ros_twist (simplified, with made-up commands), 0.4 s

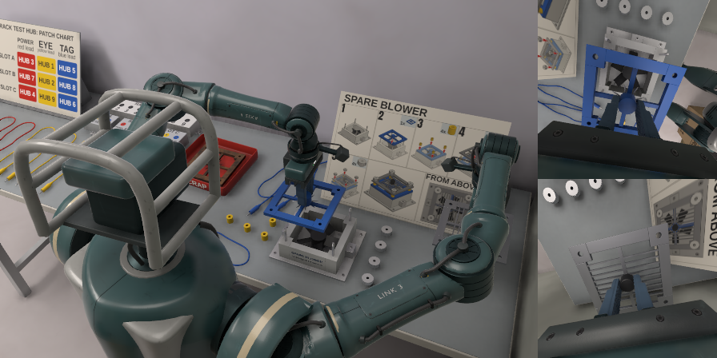R 608 -335 144, 1 1 -100, 97 22 1, 22. L 455 14 167, 0 0 -100, -98 -22 0, 29. Base. Camera -224 -486 968, 56 50 -66, 62 -78 -7

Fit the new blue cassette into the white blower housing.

right_twist: {linear: {x: 0.000, y: 0.000, z: 0.000}, angular: {x: 0.00, y: 0.00, z: 0.00}}
right_gripper: {position: 0.014}
left_twist: {linear: {x: 0.040, y: -0.139, z: -0.010}, angular: {x: 0.00, y: 0.00, z: 0.00}}
left_gripper: {position: 0.019}
cmd_vel: {linear: {x: 0.000, y: 0.000}, angular: {z: 0.000}}
